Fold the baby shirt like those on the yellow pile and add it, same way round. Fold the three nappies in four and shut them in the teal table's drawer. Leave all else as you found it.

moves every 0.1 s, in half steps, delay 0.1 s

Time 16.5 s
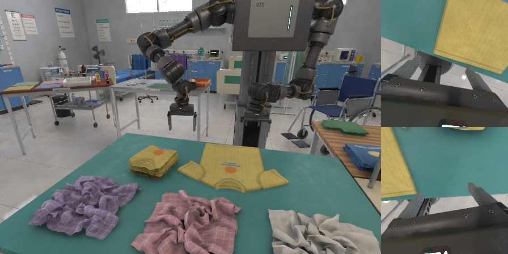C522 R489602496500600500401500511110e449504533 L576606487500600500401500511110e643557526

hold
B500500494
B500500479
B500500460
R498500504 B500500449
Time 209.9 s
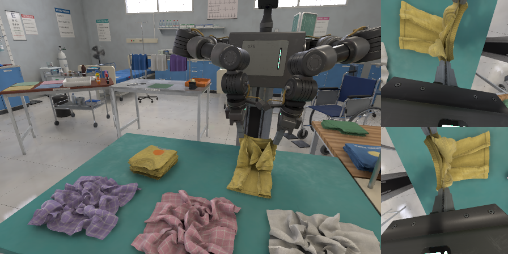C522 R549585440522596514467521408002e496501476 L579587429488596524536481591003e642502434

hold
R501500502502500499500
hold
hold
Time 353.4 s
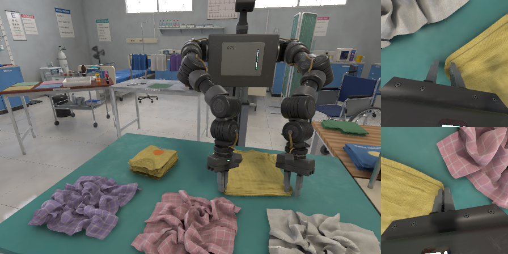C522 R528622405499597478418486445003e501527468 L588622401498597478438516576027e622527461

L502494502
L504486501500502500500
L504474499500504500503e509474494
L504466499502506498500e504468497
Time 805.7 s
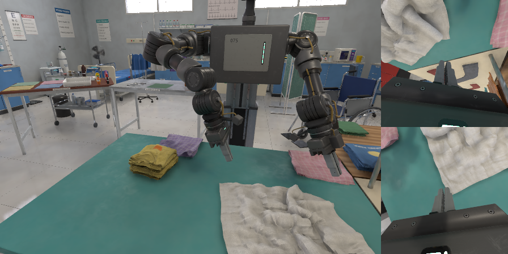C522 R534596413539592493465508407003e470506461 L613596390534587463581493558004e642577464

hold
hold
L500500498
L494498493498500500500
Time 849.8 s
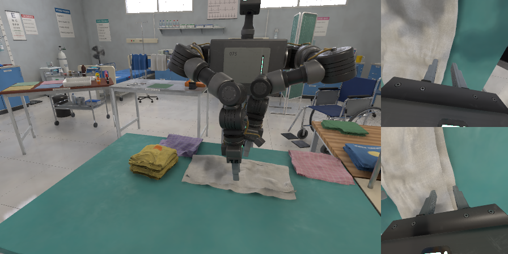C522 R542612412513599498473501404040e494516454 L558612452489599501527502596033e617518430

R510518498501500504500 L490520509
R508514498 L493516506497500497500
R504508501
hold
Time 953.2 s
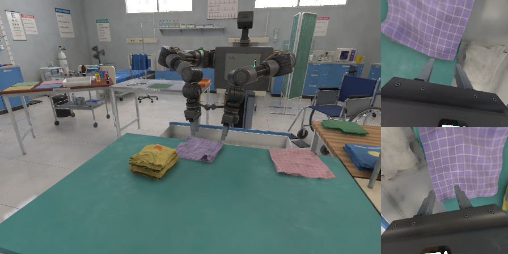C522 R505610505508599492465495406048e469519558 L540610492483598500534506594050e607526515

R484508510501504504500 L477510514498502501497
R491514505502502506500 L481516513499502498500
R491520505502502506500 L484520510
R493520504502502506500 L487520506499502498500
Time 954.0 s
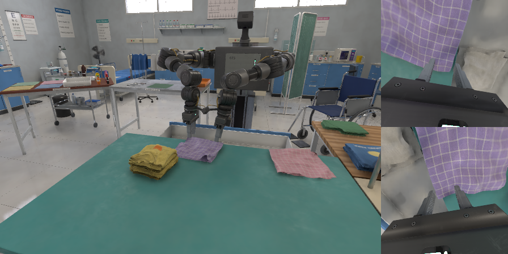C522 R501615508502600494463495407048e468521559 L534615495483599499536507593047e600529519

hold
R499504503 L502502506501500497500
R500506506502498499500 L503506508
R499510509 L504510511503500497500
R501510508502496499500 L503512509
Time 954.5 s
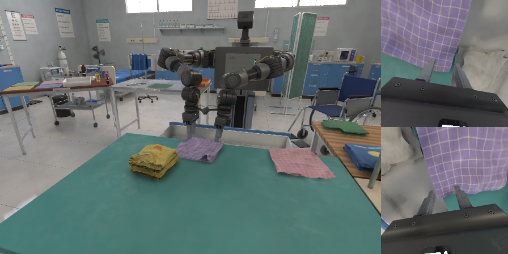C522 R501615508502600494463495407048e468521558 L534615496484599500536506593047e599529519

R500514506 L503512508501500497500
R499516504 L501514504499500498497
R499516503 L501514502499500498500
R500516500 L501516502499500498500
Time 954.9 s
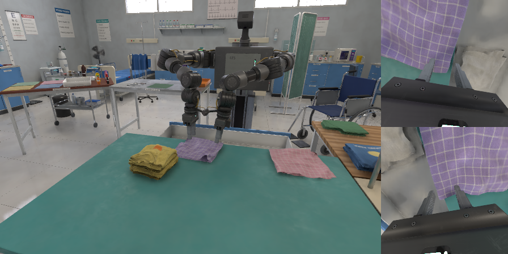C522 R501618510502600495465496406048e468523559 L534618497486599501536505593047e598531520

R500514500 L501512502
R500512500 L502510499499500498500
hold
hold
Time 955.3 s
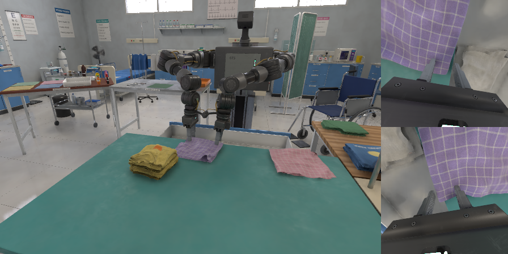C522 R501621510502600495465496406048e468525558 L535620498487599500536504593044e597533520

L501500502
hold
hold
L500500500
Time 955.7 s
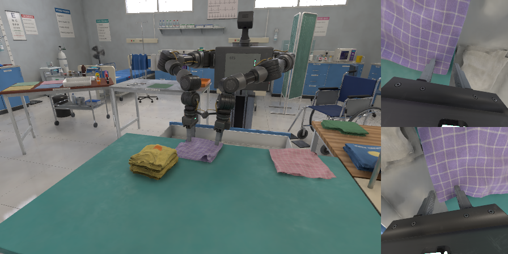C522 R501621510502600495465496406048e468525558 L535621498487599500536504593044e597533520

R501500502 L500502500
R501502502 L500504500
R500504500 L500506500
R502506499 L498506501
R502506499 L498506501
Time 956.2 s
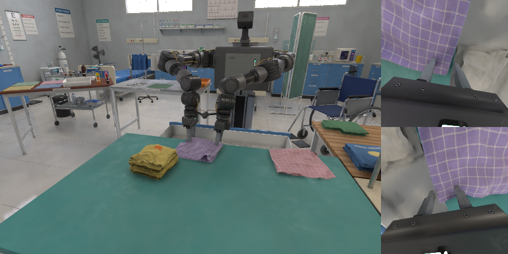C522 R501621510502600495465496406048e468525558 L535621498487599500536504593044e597533521

R500506500 L500506500
R500506500 L500506500
R500506500 L500506500
L500506500
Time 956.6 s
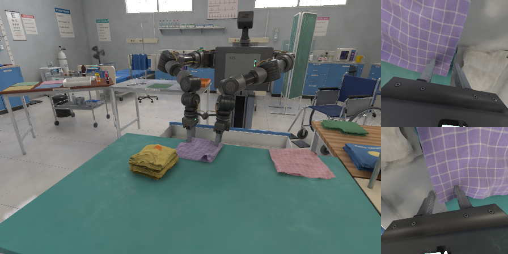C522 R501622510502600495465496406048e468526558 L534623498487599500536504593044e597534521

R500504500 L500506500
R500504500 L500506500
L498508501
R500504500
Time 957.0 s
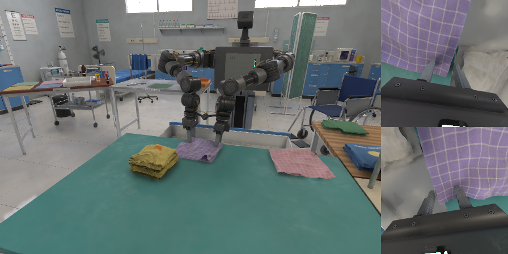C522 R501623510502600495465496406048e468526558 L534623498487599500536505593044e596535521

R500506500500500500494 L500506500500502500497
hold
hold
R500506500502500499500
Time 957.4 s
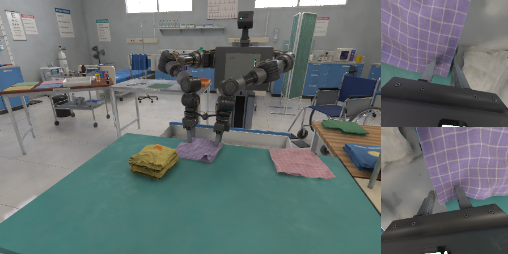C522 R501623510502600494465495406043e468527558 L534623498487599500537505593041e596535521

R500504500502500499496 L499506498502500499495
hold
R500506500502500499497
hold
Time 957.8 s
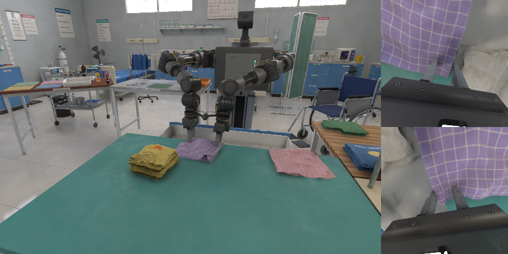C522 R501623510502600494465495406038e468527558 L534623498487599500537504593036e596535522

L500506500500500500496
R501506502502500499497
hold
L501508502
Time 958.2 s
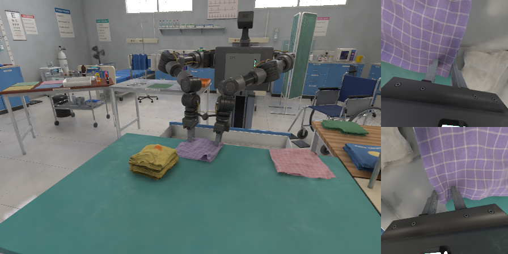C522 R501623509502600494465495406033e468527558 L534623497487599500537505593032e596535521

R498506501502500499496 L501506502502500499496
hold
R498506501502500499496 L501508502502500499496
hold
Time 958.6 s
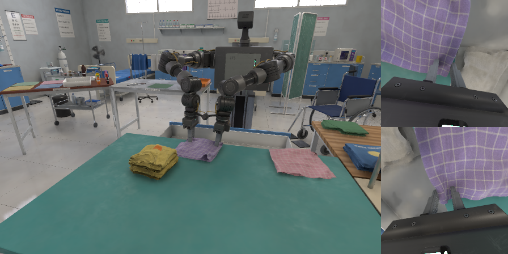C522 R501623509502600495465496406029e468527558 L534623497487599500537505593029e596535521

R501506502502500499494 L501506502502500499495
hold
R500506500502500499496 L500508500502500499495
hold
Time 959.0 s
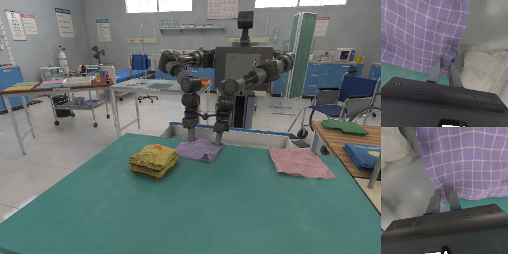C522 R501623510502600495465496406020e469527558 L534623497487599500537505593020e596535521

R498506501500500500494 L500506500502500499496
hold
R498508501500500500496 L500508500500500500495
L500508500500500500500
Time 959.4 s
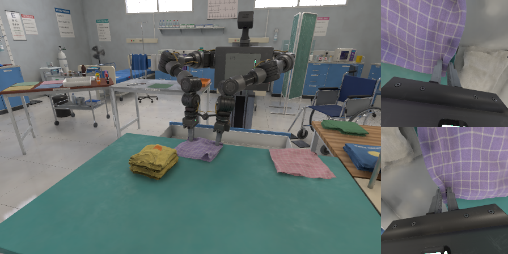C522 R501623510502600494465495406013e468527558 L534623498487599500537504593014e596535522

R498506501502502499494 L500506500500500500494
R498506501502502499494
L498508501502500499494
L500508500502500499494
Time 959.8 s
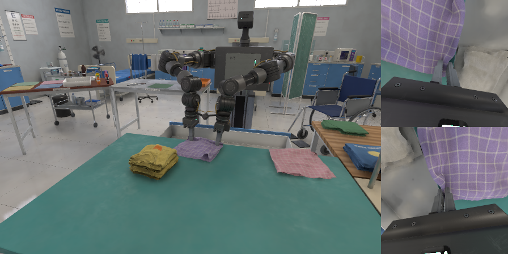C522 R501623510502600494465495407005e468526558 L534623498487599500537505593012e596535521

R496508501 L500508500502500499495
R496508501502500499490 L500506500
hold
R496506501 L500508500
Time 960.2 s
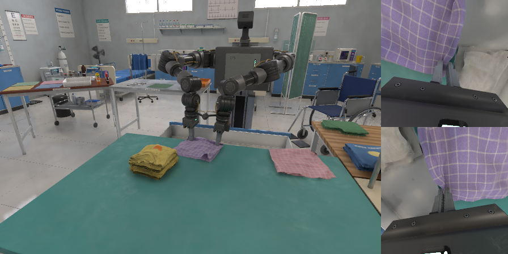C522 R501623510502600494465496407003e468526558 L534623498487599500537505593011e596535521

hold
hold
L500506500
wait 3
R498500501499496503500 L500500500498496501500
R498494501495494504500 L501494502497492503500
R498484501493490504500 L501482502494488506500
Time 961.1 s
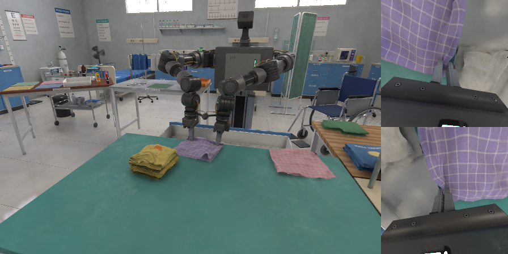C522 R501622510502600494465496406003e468526558 L534623498487599500536505593011e596535521

R499474503491490503500 L503470501492486507500
R501466502489490504500 L501464504492488507500
R498464501489492504500 L501464504492490507500
R498462501489496504500 L501462504490494508500
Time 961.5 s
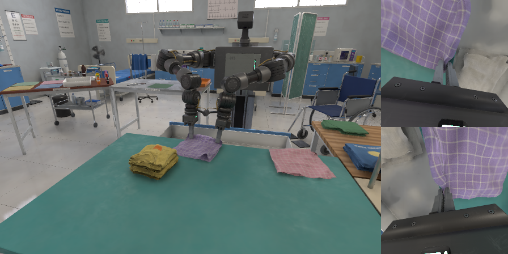C522 R501618510500599489471489405003e465523560 L534618498483598494529511595008e602532518

R499462503491498503500 L500460506492496507500
R500458506491500503500 L501458508492498507500
R499456509491500503500 L499456511492500507500
R498454511491500505500 L498454511492500507500
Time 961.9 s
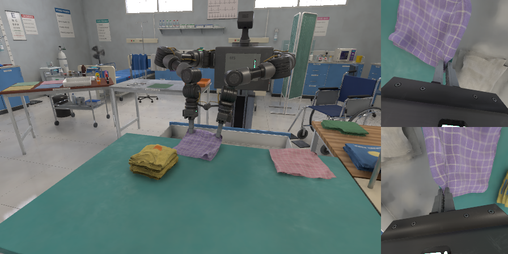C522 R501611510498598482473482405003e463519563 L534611499479597488525517595008e607528515

R496452512491500505500 L496452514492500507500
R496452514493500504500e492460515 L497454516494500506500
R496452514493500504500 L498452518494500506500
R497454516496500506500 L496454520496500506500
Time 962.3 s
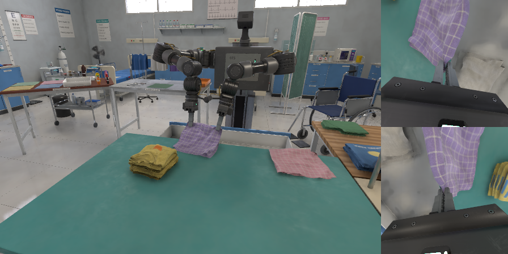C522 R500602512496597476474476407003e460513566 L534602501475595483524524594008e611523513

R496456518496500506500 L494456521496500506500
R493458523496502506500 L494458525497500505500e503472501
R491458528497502505500 L494458532497500505500e507468502
R489458535497500505500e495456523 L490456539498500507500
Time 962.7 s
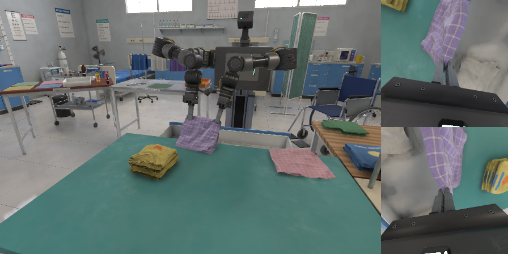C522 R499594516492596473474472408003e459506569 L533594505471594480523527593008e612518513

R487456542498500507500e497444528 L488456546499502509500
R484458546498500507500e497448528 L484458547499502509500
R483462544500502506500e493456530 L484464546500502506500
R481472536502502506500e494464525 L479470539500500506500
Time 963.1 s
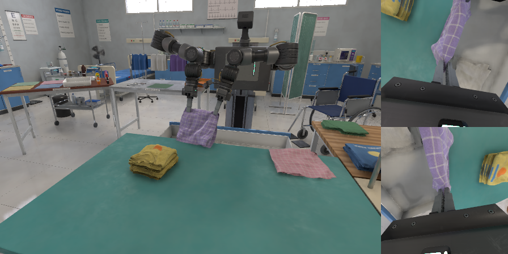C522 R497586523488595471475469408003e458498574 L531586513466592479522530593008e612513514

R478482529e499464523 L478482529500500506500
R477496518501500504500e496478518 L477496520500500506500
R476508510499500504500 L477508512502502506500
R473522509501500504500 L475522508502502506500
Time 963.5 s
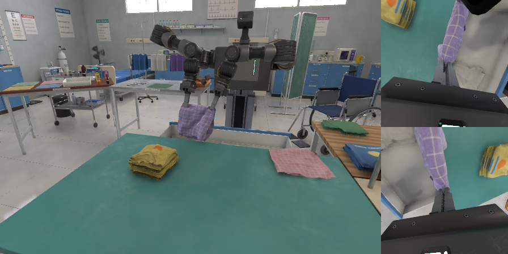C522 R493582529485595472475469408003e457491578 L527582519462590479521531593008e610511515

R471532508501500504500 L473532507502502506500
R471540508 L471542508502500506500
R473544507499500503500 L473544507
R477544506 L477544508501500504500
